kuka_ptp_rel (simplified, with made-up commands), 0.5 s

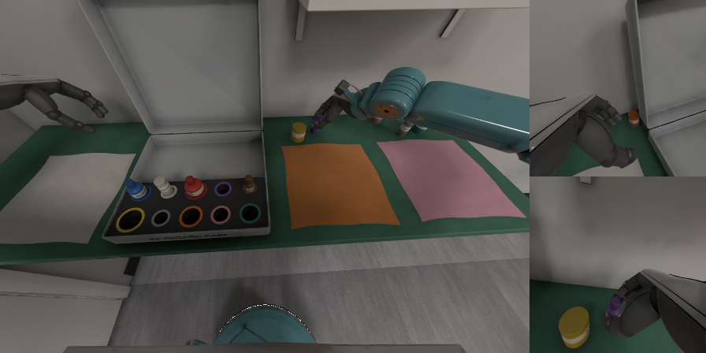R joints 104 49 -89 101 -125 50 -89, 679 -161 41, 14 51 -85, 96 -26 0, 26, tips 15 25 125, 22 66 126, 4 67 126. L joints 101 85 -71 102 97 -55 36, 583 393 122, 8 -49 -87, -99 -17 0, 53, tips 15 -13 124, 21 -81 125, 4 -81 126. Torso joints 116. Base. Camera 234 0 374, 59 0 -81, 0 -100 0

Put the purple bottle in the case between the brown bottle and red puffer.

R: PTP_REL {A1 -0.16, A2 0.18, A3 0.16, A4 -0.01, A5 0.15, A6 -0.44, A7 0.04}
R: GRIP(5.9)
R: SET_thumb({thumb_x 0.1, thumb_y 7.4, thumb_z -1.4})
R: SET_index({index_x -0.8, index_y -6.7, index_z -1.2})
R: SET_middle({middle_x 0.0, middle_y -2.9, middle_z -0.7})
L: GRIP(53.5)
